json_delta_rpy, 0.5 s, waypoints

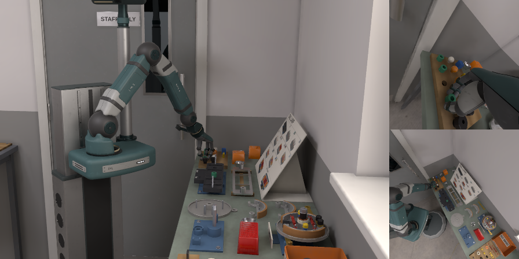R 46 536 17, -1 0 -100, 1 100 0, 16, tips 15 29 125, 24 59 126, 7 61 125. Base. Camera 1552 -785 627, -75 62 -23, 64 77 1

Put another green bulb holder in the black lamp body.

{"arm": {"position": {"x": 0.0, "y": 0.1, "z": 9.7}, "rotation": {"roll": 0.0, "pitch": -0.1, "yaw": 0.0}, "grip": 0.00, "thumb": {"thumb_x": 1.9, "thumb_y": 10.4, "thumb_z": -2.1}, "index": {"index_x": -1.5, "index_y": -2.4, "index_z": -2.6}, "middle": {"middle_x": 0.0, "middle_y": -5.3, "middle_z": -1.0}}, "base": {"forward": -0.1, "left": 0.0, "turn_left": 0.0}}
